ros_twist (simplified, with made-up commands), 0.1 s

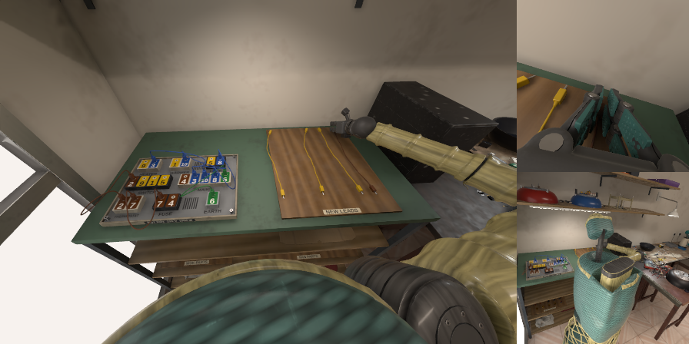R 717 -706 40, 83 -25 -50, -29 -96 0, 11. Base. Head -22 46. Camera 125 -31 528, 64 -26 -72, -38 -93 0

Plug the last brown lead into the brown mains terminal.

twist: {linear: {x: -0.015, y: 0.004, z: 0.115}, angular: {x: 0.00, y: 0.00, z: 0.00}}
gripper: {position: 0.000}
cmd_vel: {linear: {x: 0.000, y: 0.000}, angular: {z: 0.00}}
head: {pan: 0.00, tilt: 0.00}
